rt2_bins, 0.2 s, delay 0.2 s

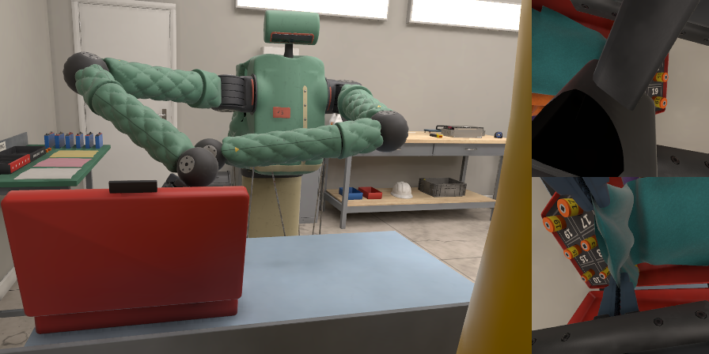R 773 -505 146, -2 -51 -86, 21 84 -50, 3. L 674 -474 157, 25 -54 -80, -21 -84 50, 3. Base. Camera 1623 -450 504, -95 23 -22, 22 97 4

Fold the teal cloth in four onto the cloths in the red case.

0 131 141 120 127 124 130 255 131 141 120 128 125 128 255 128 128 128
